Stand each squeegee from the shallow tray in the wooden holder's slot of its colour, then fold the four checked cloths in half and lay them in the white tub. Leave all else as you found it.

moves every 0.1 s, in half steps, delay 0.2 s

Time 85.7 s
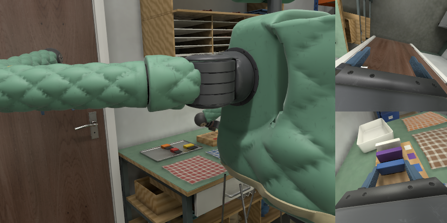C512 R588622686574542552558499418069e649533618 L383553527500600500417500444110e391514401

hold
R503498499500500500520
hold
hold
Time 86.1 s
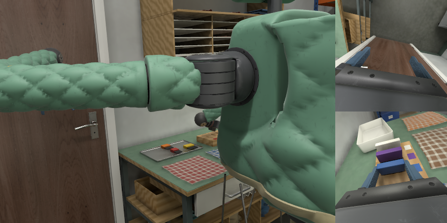C512 R588622686574542552558500418069e649533618 L383553527500600500417500444110e391514401

hold
hold
hold
hold
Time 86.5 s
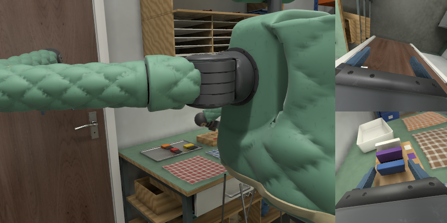C512 R588622686574542552558500418089e649533618 L383553527500600500417500444110e391514401

hold
hold
hold
R501496498
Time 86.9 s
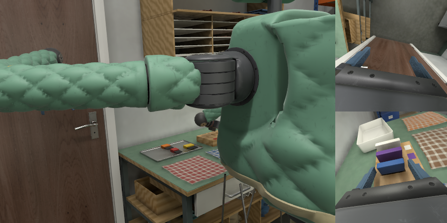C512 R588622686574542552558500418089e649533618 L383553527500600500417500444110e391514401

R498494495
R494488493
R491482490
R486476488
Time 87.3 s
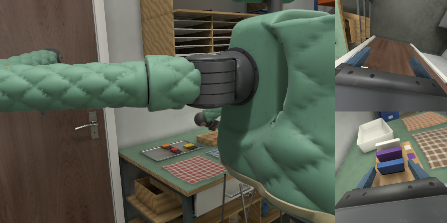C512 R587622686574542552558500418089e649533618 L383553527500600500417500444110e391514401

R481474484
R477472482
R475472481499500502500
R475480481492496503500
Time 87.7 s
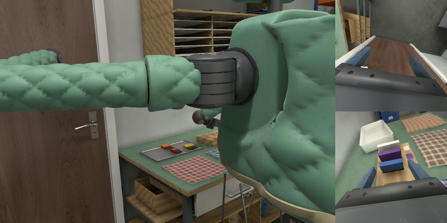C512 R583617683574542552558500418089e648531618 L383553527500600500417500444110e391514401

R473488481486490503500
R473492481481486503500
R472490480476482505500
R470492479474482507500e490486503
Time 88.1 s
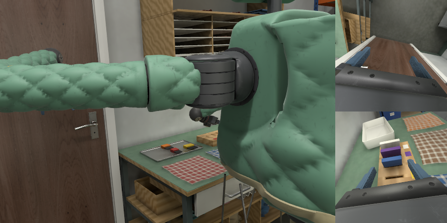C512 R577614679571547553562495421089e647530619 L383553527500600500417500444110e391514401

R471492482472482506500
R471494482472480506500
R473494482472480506482
R474494483474480505500
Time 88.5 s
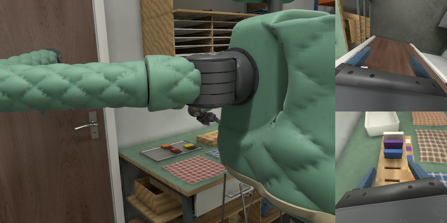C512 R571613675562560551572483433089e648526619 L383553527500600500417500444110e391514401

R475494481472480506500
R475496481472480506500
R475496481472480506500
R475498481472480506500
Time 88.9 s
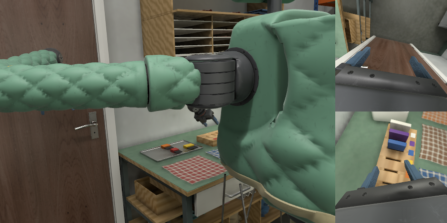C512 R565612672553570548580475446071e651524618 L383553527500600500417500444110e391514401

R475498481472480506500
R475500481472482506500
R475500481472482506500
R474500479474480507500
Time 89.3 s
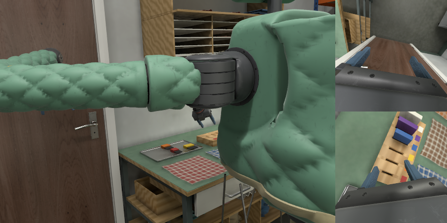C512 R559612668543582538589469466071e652523618 L383553527500600500417500444110e391514401

R474498479474480507500e481502503
R472500478472480506500e474502505
R470500477472480506500
R469504475472480506500
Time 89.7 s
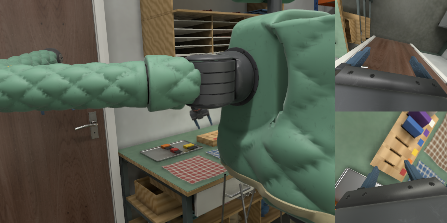C512 R554612664536589528593468483071e651523618 L383553527500600500417500444110e391514401

R471506475472482506500
R469508475472482506500
R470510473472480506500
R469514475474480505500
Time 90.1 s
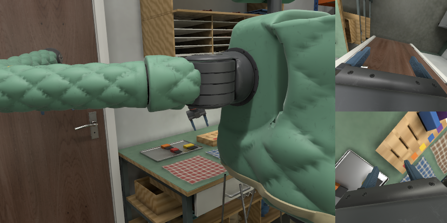C512 R546614659529595512595470506071e648524619 L383553527500600500417500444110e391514401

R470518473472480504500
R468520472472480506500
R467520474474482507500e449526503
R470524473474482507500e452526502
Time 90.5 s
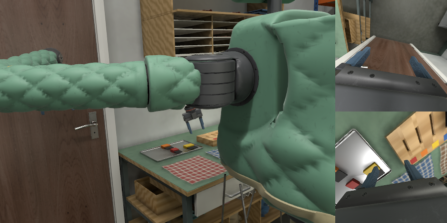C512 R540617654526597498594475523071e643528619 L383553527500600500417500444110e391514401

R471520475474482505500
R473522476476482505500
R475520477479484504500
R479520478481486505500
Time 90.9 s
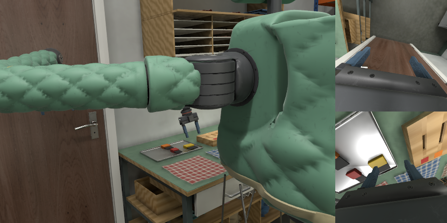C512 R532622648523595481590486541071e637533620 L383553527500600500417500444110e391514401

R481516484483488504500
R484514485486490503500
R486510486488492502500
R491508490490494503500
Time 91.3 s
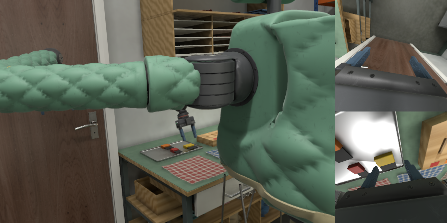C512 R527627644523593471586495551071e631538619 L383553527500600500417500444110e391514401

R494506493493496501500
R496504494495496502500
R498500495
hold
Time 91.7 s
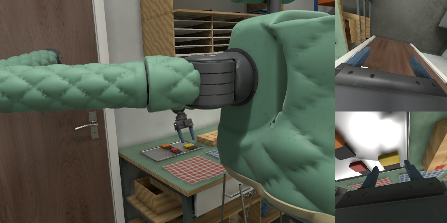C512 R525628642523591466584499554071e627541619 L383553527500600500417500444110e391514401

R503498499500500500500
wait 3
R503500499
R503504499
R503508499
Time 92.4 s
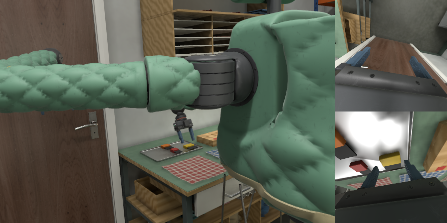C512 R524629642523591465583500556071e626541619 L383553527500600500417500444110e391514401

R502510501e470508499
R502510501
R503508499500500500500
R505508498
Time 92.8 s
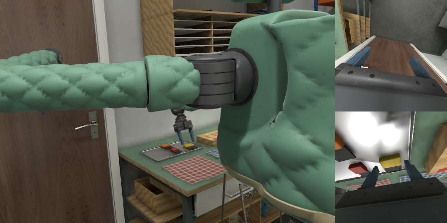C512 R524631642523591465583500556071e626542619 L383552527500600500417500444110e391514401

R503506499
R503504499
R503504499
R504506500
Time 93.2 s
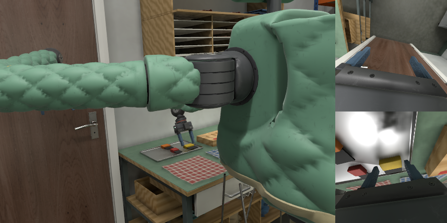C512 R524633642523591465583500556071e625542618 L383553527500600500417500444110e391514401

R503506499
R503506499
R503506499
R503506499
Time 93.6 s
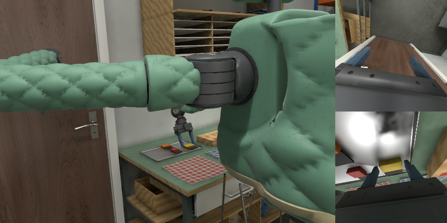C512 R524635642523591465583500556071e625543618 L383553527500600500417500444110e391514401

R502504501
R502502501
hold
hold
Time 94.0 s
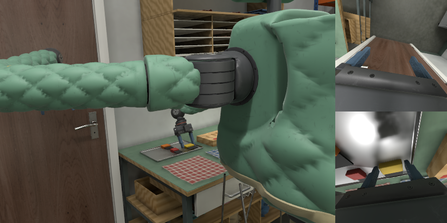C512 R524636642523591465583500556071e624544618 L383553527500600500417500444110e391514401

hold
R503496499500500500460
R503496499500500500460
R503498499500500500460
R503498499500500500460
R503498499500500500490
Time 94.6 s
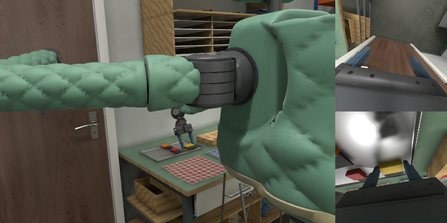C512 R524636642523591465583500556059e624544618 L383553527500600500417500444110e391514401

R503498499500500500490
R503498499500500500490
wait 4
R503494499
R503490497
R504482495
R506474496
R507466494
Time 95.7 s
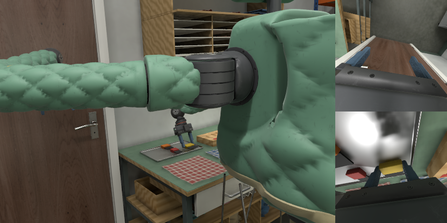C512 R524636642524591465583500556059e624544618 L383553527500600500417500444110e391514401

R507460494e495486502
R507460494e495484502
R506460496502502501500
R506468500509508499500
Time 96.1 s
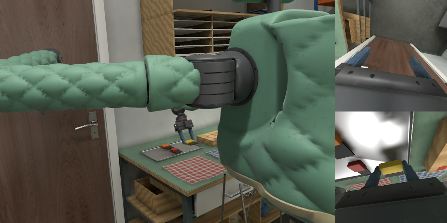C512 R525629641524591465583500555059e627541619 L383553527500600500417500444110e391514401

R509474506519514497500
R511476509524516495500
R513474512526518495500
R518474514528520496500
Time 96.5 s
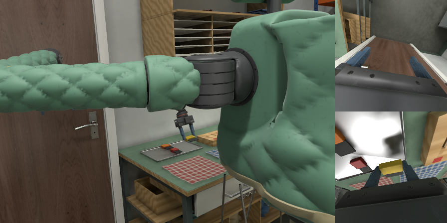C512 R526623641523593472587494549059e631537619 L383553527500600500417500444110e391514401

R522476515528520494500
R527478518528520494500
R528480520528520494500e504480502
R531478524530520495500e508474501
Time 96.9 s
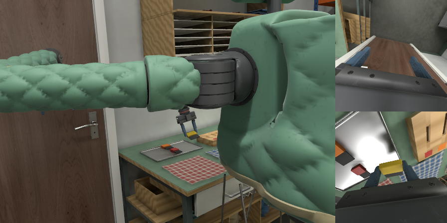C512 R530618644524596488592482534059e635532620 L383552527500600500417500444110e391514401

R532480522530520495500
R534482522530520495500
R536484523528520494500
R536484523528520494500
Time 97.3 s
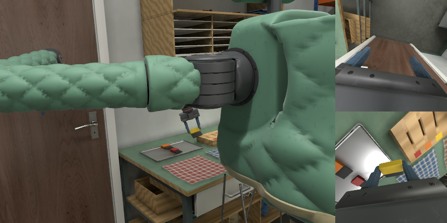C512 R536615649527596505595473515059e640526620 L383553527500600500417500444110e391514401

R538486524528522494500
R538488524528520494500
R540490525528520494500
R540490525530520495500
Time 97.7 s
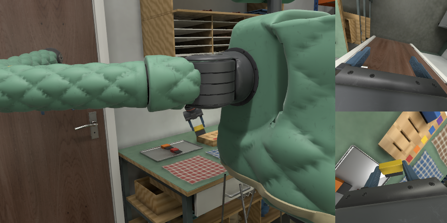C512 R543612654532592520595468495059e644523619 L383553527500600500417500444110e391514401

R536492523528520494500e488496502
R536492523528520494500
R534492522528522494500
R537496521530520495500
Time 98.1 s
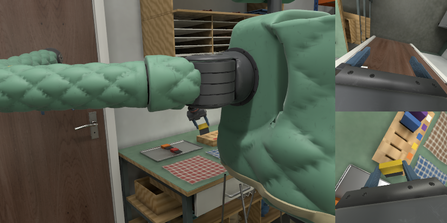C512 R550611660540585533591468474059e647522619 L383552527500600500417500444110e391514401

R536498523530520495500
R538500524528520494500
R538500524528520494500
R537498526528520494500
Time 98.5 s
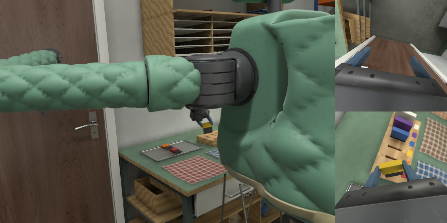C512 R557610665549575544584472454059e648522619 L383553527500600500417500444110e391514401

R537500526528520494500e480510502
R538502524528520494500e475512503
R538504524528520494500e475512503
R536504523526518495500
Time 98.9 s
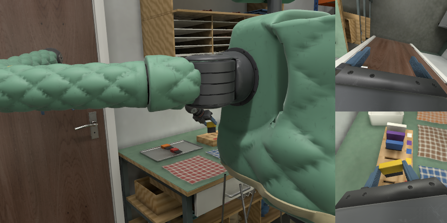C512 R565611670559563550575480437059e647523619 L383553527500600500417500444110e391514401

R534506522523516496500
R531504519520514498500
R528506516519512497500
R523504514517512496500
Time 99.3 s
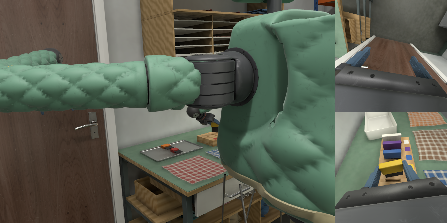C512 R571612675566553553567489427059e645525619 L383553527500600500417500444110e391514401

R519502512514510497500
R516502509510508497500
R515502506507506499500
R511500505506504500500
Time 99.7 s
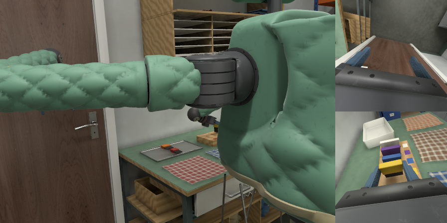C512 R576613678572545552560497420059e644527619 L383553527500600500417500444110e391514401

R507500503
hold
hold
hold
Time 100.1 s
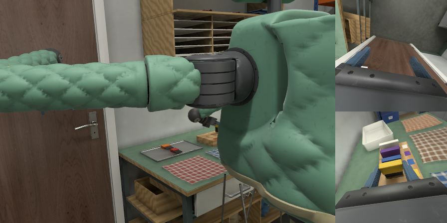C512 R577614679574543552558500418059e644528619 L383553527500600500417500444110e391514401

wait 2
R502500501
R500500500
R501502498
R501502498
R503504499
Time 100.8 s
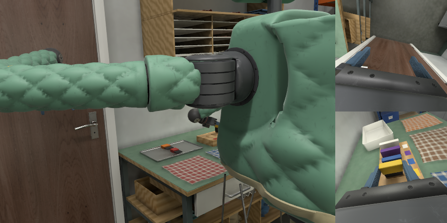C512 R577614679574543552558500418059e644528619 L383553527500600500417500444110e391514401

R503504499
R504504500
R503504499
R503504499
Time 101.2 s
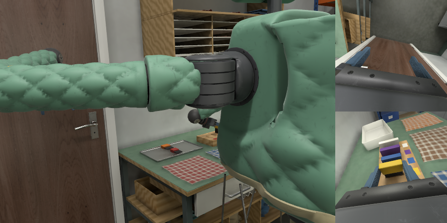C512 R577616679574543552558500418059e643529619 L383553527500600500417500444110e391514401

R503504499
R503504499
R503504499
R503506499
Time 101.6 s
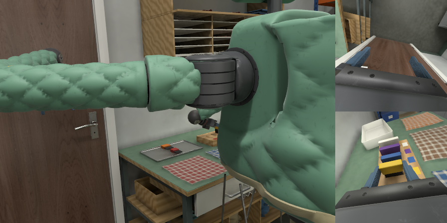C512 R577617679574543552558500418059e643530619 L383553527500600500417500444110e391514401

R503508499
R503508499
R503508499
R503508499
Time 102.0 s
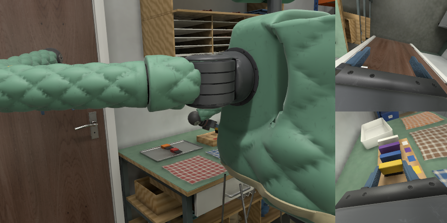C512 R577619679574542552558500418059e642531619 L383553527500600500417500444110e391514401

R503508499
R503506499
R503504499
R503502499
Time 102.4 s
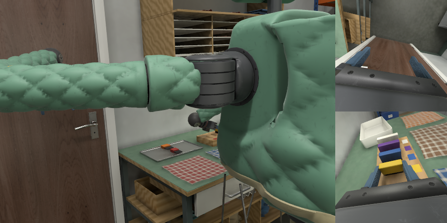C512 R577621679574543552558500418059e642532619 L383553527500600500417500444110e391514401

R503502499
R502502501
R502502501
R503504499
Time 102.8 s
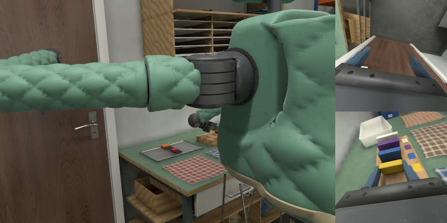C512 R577622679574543552558500418059e642533619 L383553527500600500417500444110e391514401

hold
R503498499
hold
hold
